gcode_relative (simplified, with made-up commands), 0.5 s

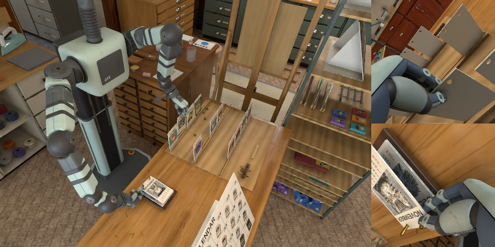R 474 -241 54, -2 99 -11, 4 -11 -99, 1, tips 13 34 105, 20 48 106, 5 46 106, -8 28 54. L 400 188 157, 11 0 -99, -99 -8 -11, 0, tips 12 -34 104, 19 -43 105, 6 -44 105, -9 -36 47. Base. Camera 915 -620 1048, -37 61 -71, 83 55 4

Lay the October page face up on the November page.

T1 G91 G1 X4.4 Y-6.7 Z4.9 A0.0 B0.0 C0.0 S16.5
T1 M100 (thumb) 0.4 -8.9 0.2
T1 M100 (index) -0.2 9.1 -0.5
T1 M100 (middle) 0.0 6.3 -0.2
T1 M100 (ring) 0.0 3.6 1.0
T2 G91 G1 X22.5 Y-5.8 Z58.3 A-2.5 B-7.8 C-9.1 S0.0
